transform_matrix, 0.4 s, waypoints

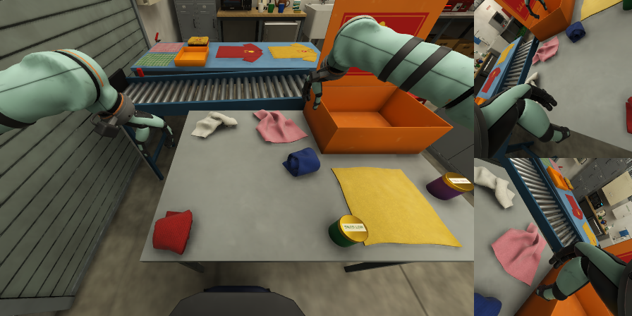R 685 -240 192, -7 -15 -99, 98 17 -9, 44, tips 12 11 104, 17 67 105, 3 68 106. L 497 207 171, -16 13 -98, -75 63 20, 44, tips 12 -11 104, 18 -67 105, 3 -68 106. Base. Head 0 36. Camera 212 0 475, 64 0 -77, 0 -100 0
right matrix: -0.183 0.981 -0.065 0.685 0.973 0.172 -0.153 -0.240 -0.139 -0.091 -0.986 0.192; gripper: 0.044; thumb: 0.012 0.011 0.104; index: 0.017 0.067 0.105; middle: 0.003 0.068 0.106
left matrix: -0.639 -0.752 -0.158 0.497 -0.769 0.627 0.127 0.207 0.003 0.203 -0.979 0.171; gripper: 0.044; thumb: 0.012 -0.011 0.104; index: 0.018 -0.067 0.105; middle: 0.003 -0.068 0.106
base: 0.000 0.000 0.000
head: 0.001 0.621

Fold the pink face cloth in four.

right matrix: -0.178 0.976 0.123 0.737 0.917 0.210 -0.338 -0.251 -0.356 0.053 -0.933 0.071; thumb: 0.012 0.012 0.104
left matrix: -0.639 -0.752 -0.159 0.497 -0.769 0.626 0.128 0.207 0.003 0.204 -0.979 0.171; middle: 0.003 -0.067 0.105
